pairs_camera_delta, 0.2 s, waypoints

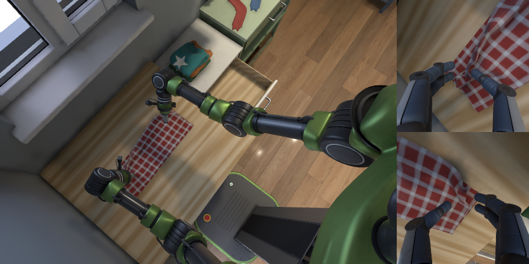R -151 -92 1173, -6 22 97, 1 -97 23, 42, tips 0 -30 145, 12 29 146, -12 29 147. L -345 185 1071, -32 4 95, 94 7 32, 30, tips 0 24 146, 12 -23 146, -12 -23 147. Base. Camera 1918, 3 -28 -96

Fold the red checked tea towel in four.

R: position x=+0 y=+2 z=+7 rotation rx=-0.7 ry=+1.0 rz=-0.8 grip=-1 thumb thumb_x=+0 thumb_y=+0 thumb_z=+0 index index_x=+0 index_y=+0 index_z=+0 middle middle_x=+0 middle_y=+0 middle_z=+0 | L: position x=+0 y=+0 z=+0 grip=+1 thumb thumb_x=+0 thumb_y=+0 thumb_z=+0 index index_x=+0 index_y=+0 index_z=+0 middle middle_x=+0 middle_y=+0 middle_z=+0 | base forward=+0 left=+0 turn_left=+0.0
